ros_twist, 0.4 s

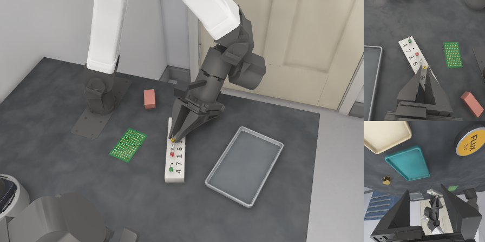R 266 -55 85, 12 55 -83, -99 16 -4, 75. L 270 241 32, -24 -60 -76, -93 36 1, 14. Camera 445 -138 579, -25 59 -77, 94 33 -5

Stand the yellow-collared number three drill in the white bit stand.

right_twist: {linear: {x: 0.000, y: 0.000, z: 0.000}, angular: {x: 0.00, y: 0.00, z: 0.00}}
right_gripper: {position: 0.075}
left_twist: {linear: {x: 0.006, y: 0.015, z: 0.037}, angular: {x: 0.03, y: 0.01, z: -0.03}}
left_gripper: {position: 0.014}
